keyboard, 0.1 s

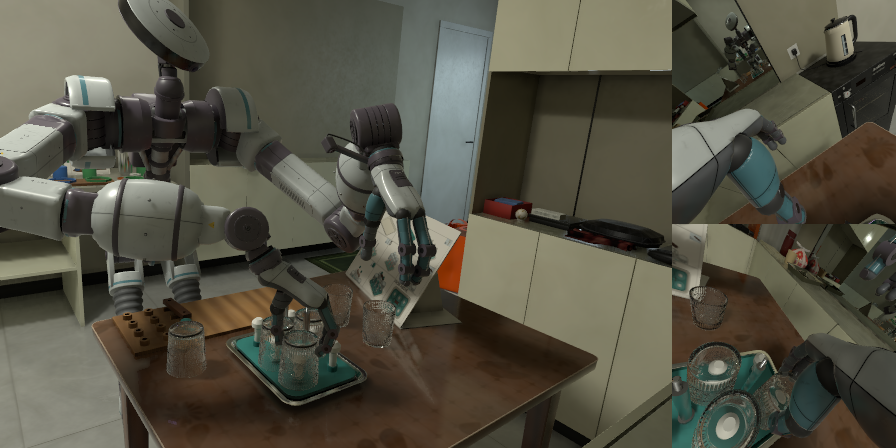R -39 465 879, -1 100 3, 98 2 -21, 63, tips 21 16 153, 33 99 155, 9 100 155. L 108 262 800, -6 100 -2, -54 -2 84, 102, tips 22 3 153, 34 -119 155, 9 -119 155. Base. Camera 572, 2 24 97, 100 -7 0

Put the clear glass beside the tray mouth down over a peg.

R> f2 x15
